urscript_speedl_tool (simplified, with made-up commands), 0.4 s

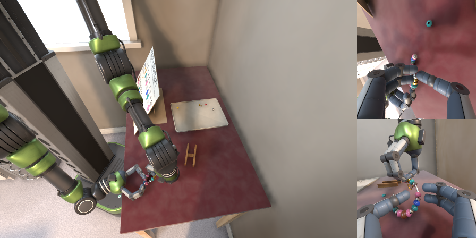R -115 681 231, 100 -5 -2, -1 5 -100, 23, tips 0 -20 129, 12 19 130, -12 21 130. L -73 671 264, -39 87 29, 77 48 -43, 0, tips 0 9 130, 12 -6 130, -12 -11 131. Base. Camera 732, 2 77 64, 100 -2 0

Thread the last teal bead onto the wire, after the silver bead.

right: speedl(in_tool([0.002, -0.001, -0.008, 0.00, 0.00, 0.00]), a=5)
right: rq_move(207)
right: set_thumb([0.000, 0.000, 0.000])
right: set_index([0.000, 0.003, 0.000])
right: set_middle([0.000, 0.000, 0.000])
left: speedl(in_tool([0.000, 0.000, -0.001, 0.00, 0.03, 0.00]), a=5)
left: rq_move(255)
left: set_thumb([0.000, 0.000, 0.000])
left: set_index([0.000, 0.000, 0.000])
left: set_middle([0.000, 0.000, 0.000])
set_base([0.000, 0.000, 0.000])
